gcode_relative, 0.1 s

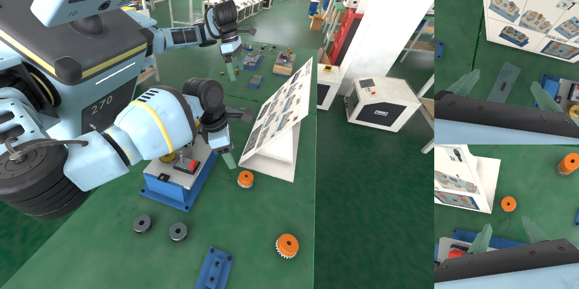R 588 -69 122, 33 15 -93, 39 -92 -1, 66. L 480 320 196, 31 0 -95, 1 -100 0, 110. Base. Camera 683 -446 533, -25 68 -69, 93 36 2

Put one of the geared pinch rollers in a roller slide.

T1 G91 G1 X12.2 Y3.5 Z-7.0 A0.3 B-0.5 C0.1 S65.6
